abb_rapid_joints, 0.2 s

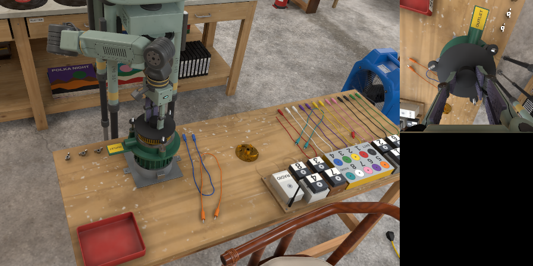R joints 86 110 -61 120 -57 102 119, 554 -112 221, 0 0 -100, -97 -25 0, 38. Torso joints 614. Base. Camera 1357 -430 998, -62 38 -69, 41 90 13
MoveAbsJ [86.2,110.4,-61.5,120.5,-57.3,101.9,118.8], vmax, fine, tool0;
g_MoveTo 38.3;
Set_torso [613.8];
Set_base [0.0,0.0,0.0];

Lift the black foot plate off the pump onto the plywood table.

MoveAbsJ [86.0,111.7,-59.9,118.3,-55.8,103.5,118.1], vmax, fine, tool0;
g_MoveTo 29.5;
Set_base [0.1,0.0,0.0];
